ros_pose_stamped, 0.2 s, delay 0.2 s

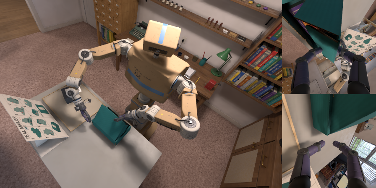R 530 -135 997, 12 69 -71, -6 72 69, 20, tips 0 -19 146, 0 18 147. L 397 35 1078, 38 -62 -69, 87 -1 49, 38, tips 0 28 145, 0 -26 145. Base. Camera 688 322 1932, -54 -29 -79, -63 76 15
right_pose: {position: {x: 0.5305, y: -0.1352, z: 0.9966}, orientation: {x: -0.004, y: 0.925, z: 0.373, w: 0.069}}
right_gripper: {position: 0.0201}
right_thumb: {thumb_x: 0.0000, thumb_y: -0.0186, thumb_z: 0.1457}
right_index: {index_x: 0.0000, index_y: 0.0181, index_z: 0.1467}
left_pose: {position: {x: 0.3971, y: 0.0349, z: 1.0780}, orientation: {x: 0.708, y: 0.585, z: -0.052, w: 0.392}}
left_gripper: {position: 0.0376}
left_thumb: {thumb_x: 0.0000, thumb_y: 0.0283, thumb_z: 0.1448}
left_index: {index_x: 0.0000, index_y: -0.0258, index_z: 0.1448}
base: {forward: 0.0000, left: 0.0000, turn_left: 0.000}

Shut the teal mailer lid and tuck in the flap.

right_pose: {position: {x: 0.5251, y: -0.0997, z: 0.9722}, orientation: {x: 0.031, y: 0.906, z: 0.423, w: 0.017}}
right_gripper: {position: 0.0199}
right_thumb: {thumb_x: 0.0000, thumb_y: -0.0185, thumb_z: 0.1456}
right_index: {index_x: 0.0000, index_y: 0.0173, index_z: 0.1460}
left_pose: {position: {x: 0.3733, y: 0.0389, z: 1.0317}, orientation: {x: 0.707, y: 0.477, z: 0.023, w: 0.523}}
left_gripper: {position: 0.0236}
left_thumb: {thumb_x: 0.0000, thumb_y: 0.0231, thumb_z: 0.1444}
left_index: {index_x: 0.0000, index_y: -0.0191, index_z: 0.1445}
base: {forward: 0.0001, left: 0.0000, turn_left: 0.000}
